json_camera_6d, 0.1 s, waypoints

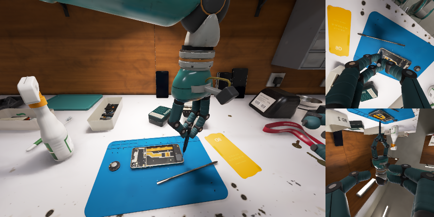R 220 34 180, -87 -23 43, -49 42 -76, 33, tips 0 -26 130, 12 25 131, -12 24 131. L 59 53 291, 0 88 48, -86 25 -45, 0, tips 0 9 145, 12 -7 147, -12 3 143. Base. Head -1 29. Camera 1047, 0 -88 -48
{"right": {"position": [0.220, 0.034, 0.180], "rotation": [0.004, 0.877, 0.481, -0.490, 0.421, -0.763], "gripper": 0.033, "thumb": [0.000, -0.026, 0.130], "index": [0.012, 0.025, 0.131], "middle": [-0.012, 0.024, 0.131]}, "left": {"position": [0.059, 0.053, 0.291], "rotation": [0.513, 0.413, -0.752, -0.858, 0.246, -0.450], "gripper": 0.000, "thumb": [0.000, 0.009, 0.145], "index": [0.012, -0.007, 0.147], "middle": [-0.012, 0.003, 0.143]}, "base": [0.000, 0.000, 0.000], "head": [-0.010, 0.498]}

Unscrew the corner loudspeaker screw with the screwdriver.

{"right": {"position": [0.220, 0.034, 0.180], "rotation": [0.004, 0.877, 0.481, -0.490, 0.421, -0.763], "gripper": 0.034, "thumb": [0.000, -0.026, 0.130], "index": [0.012, 0.025, 0.131], "middle": [-0.012, 0.025, 0.131]}, "left": {"position": [0.056, 0.055, 0.294], "rotation": [0.834, 0.266, -0.483, -0.552, 0.401, -0.731], "gripper": 0.000, "thumb": [0.000, -0.002, 0.140], "index": [0.012, 0.010, 0.139], "middle": [-0.012, 0.006, 0.142]}, "base": [0.001, 0.001, -0.001], "head": [-0.010, 0.487]}
